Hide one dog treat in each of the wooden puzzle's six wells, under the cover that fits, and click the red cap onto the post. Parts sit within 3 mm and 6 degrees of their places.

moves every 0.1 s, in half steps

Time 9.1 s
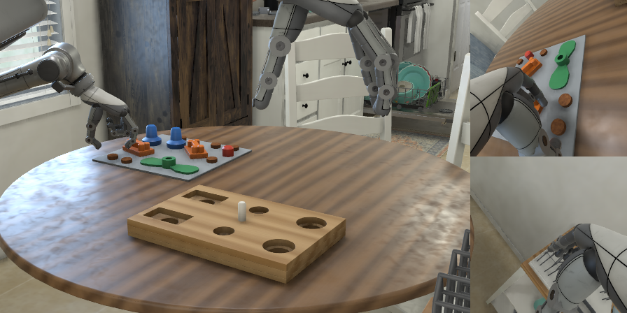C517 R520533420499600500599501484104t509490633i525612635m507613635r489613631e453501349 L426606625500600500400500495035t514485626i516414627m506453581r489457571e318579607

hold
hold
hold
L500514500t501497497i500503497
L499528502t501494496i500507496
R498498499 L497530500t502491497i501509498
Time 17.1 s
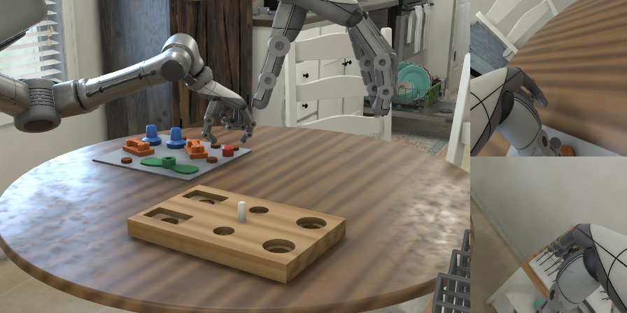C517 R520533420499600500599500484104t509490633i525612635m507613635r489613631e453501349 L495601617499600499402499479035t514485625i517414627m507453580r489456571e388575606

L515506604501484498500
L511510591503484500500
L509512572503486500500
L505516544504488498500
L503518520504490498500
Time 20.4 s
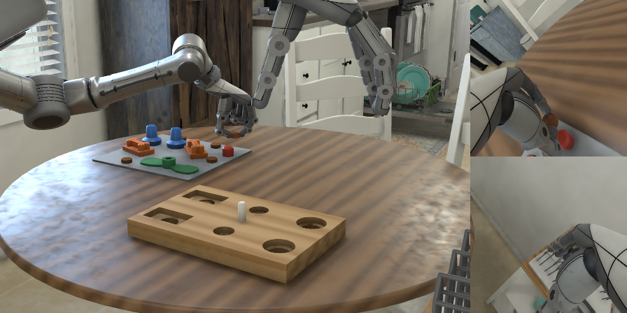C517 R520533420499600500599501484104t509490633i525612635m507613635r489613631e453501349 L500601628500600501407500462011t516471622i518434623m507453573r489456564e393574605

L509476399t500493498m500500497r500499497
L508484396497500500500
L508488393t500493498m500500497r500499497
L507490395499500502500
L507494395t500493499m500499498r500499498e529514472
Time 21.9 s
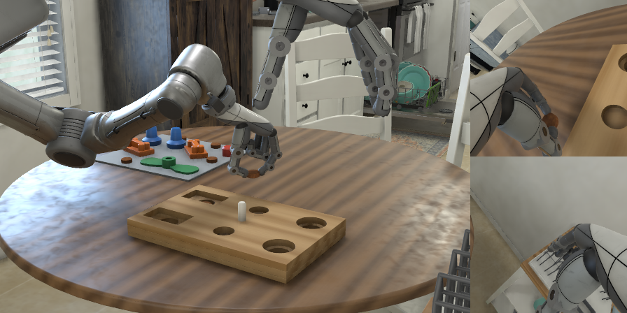C517 R520533420499600500599501484104t509490633i525612635m507613635r489613631e453501349 L508597543500600500408500462011t516471622i518434624m507452568r489454560e415587575

L506506402e536504439
L505510414e529504444
L503510430e520504453
L501516456e510506470
L500518480
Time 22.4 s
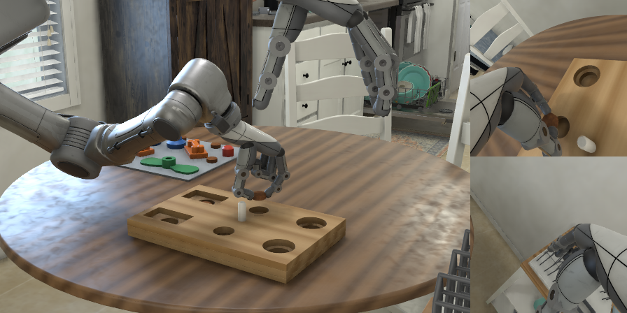C517 R520533419499600500599501484104t509490633i525612635m507613635r489613631e453501349 L510601524499600500408500462011t516471622i518434624m507452568r489454560e422588562

L498512496
L497502500498498499500
hold
L497498500500500500500
Lt500493498i501506498
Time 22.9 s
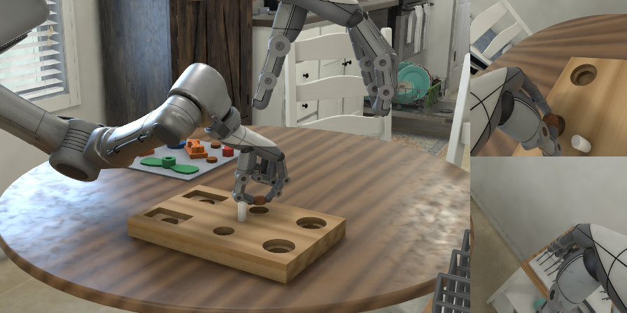C517 R520533419499600500599501484104t509490633i525612635m507613635r489613631e453501349 L510602524500600500408500461011t516471622i518434624m507452568r489454560e421589561

L498504503
L496512502t500493498
L497514500t500493498
L497510500t500493498
L497506500t500493498
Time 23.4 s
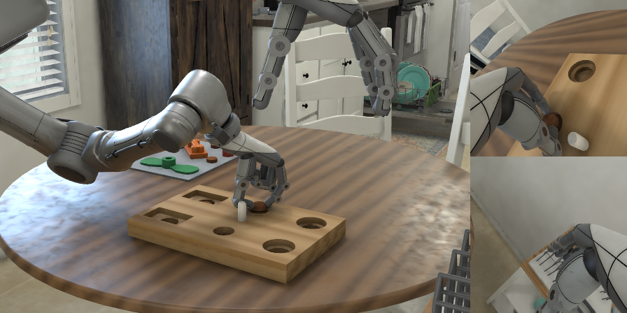C517 R520533420499600500599501484104t509490633i525612635m507613635r489613631e453501349 L510605524499600500408500461011t516470622i518434624m507452568r489454560e420590561

Lt500493498
Lt500493498
Lt500494498
Lt500494498
Lt500494498
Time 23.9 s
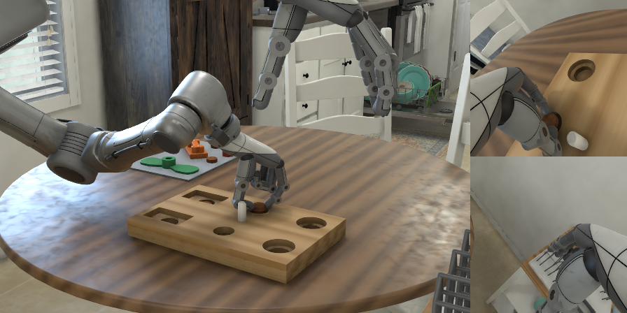C517 R520533420499600500599501484104t509490633i525612635m507613635r489613631e453501349 L510606524500600500408500461011t516470622i518434624m507452568r489454560e420591561

Lt500493498
L498498503t500493498
Lt500494498
Lt500494498
Lt500494499
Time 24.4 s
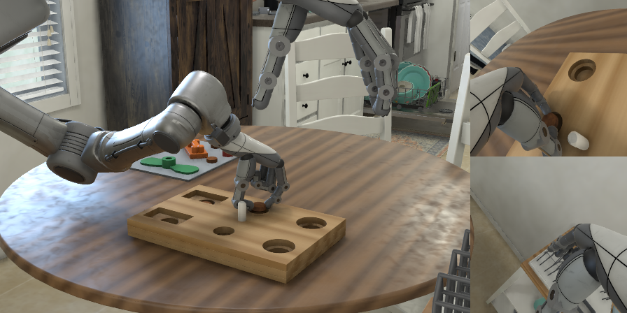C517 R520533420499600500599501484104t509490633i525612635m507613635r489613631e453501349 L510606524500600500408500461011t516470621i518434624m507452568r489454560e420591562

Lt500494499
L497498500t500497500i501503499
Lt500500499i500500501
L497500500i500499500
Lt500501499
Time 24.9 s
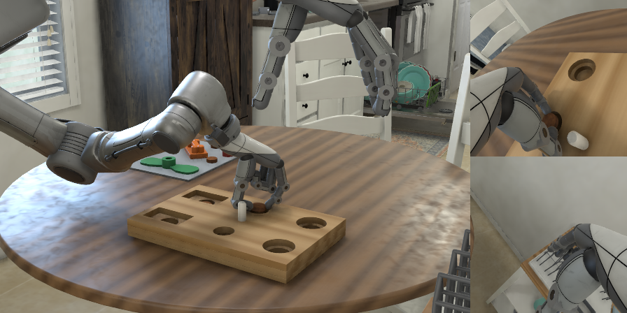C517 R520533420499600500599501484104t509490633i525612635m507613635r489613631e453501349 L509606524500600500408500461013t516472621i518433624m507452568r489454560e420591562

Lt500501500i500499499
Lt500501500
L496490505t499505500i499495499m500500501r500500501
L496476509t498508501i498489500m500501506r500502505
L492470527t498511504i498487500m500502508r500503507
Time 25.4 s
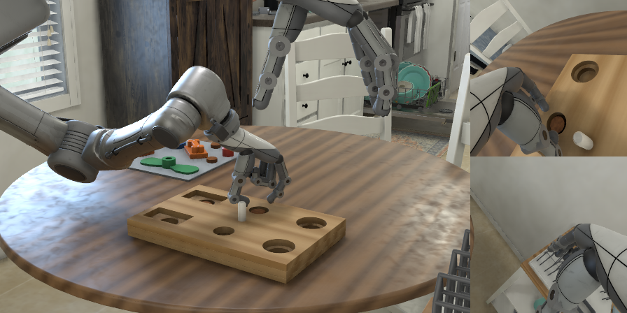C517 R520533420499600500599501484104t509490633i525612635m507613635r489613631e453501349 L509603525500600500408500462024t515478622i517424624m507453572r489455563e420590562

L485474554500502500500t498511507i499487503m500501508r500502507
L478480576500504500500t498508505m500500506r500501506
L476486592500504500500t499505502r500500504e465494564
L474492598500504500500t500499499e458494569
L473494600500504500500t501497498
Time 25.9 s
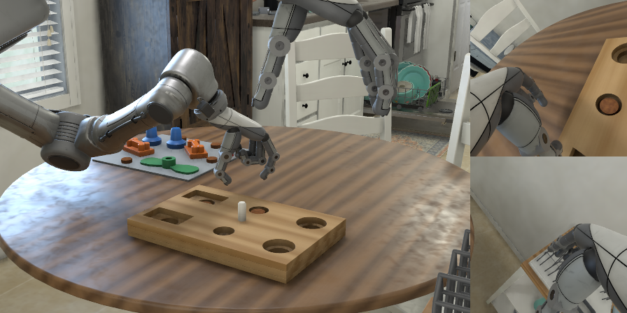C517 R520533420499600500599501484104t509490633i525612635m507613635r489613631e453501349 L503599548500600500406500465037t513487627i516414626m507453580r489457571e412589576

L473496600500506500500r500500501
L474494601500506500500m500500501
L474496601500504500500
L473498600500504500500
L473500600500504500500
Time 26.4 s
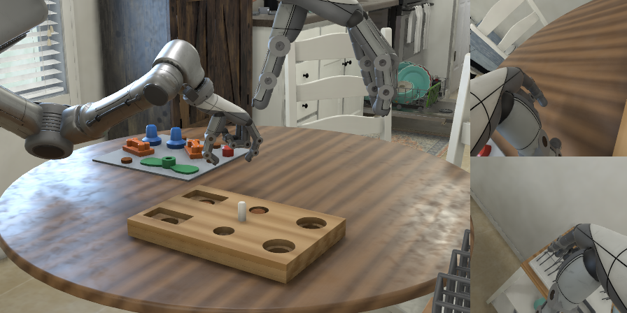C517 R520533420499600500599501484104t509490633i525612635m507613635r489613631e453501349 L496599575500600500405500470035t513485626i516414626m507453580r489457571e398587592

L473500600500504500500
L474500601500506500500
L473502600e453478542
L473504600500504500500
L473508600500506500500
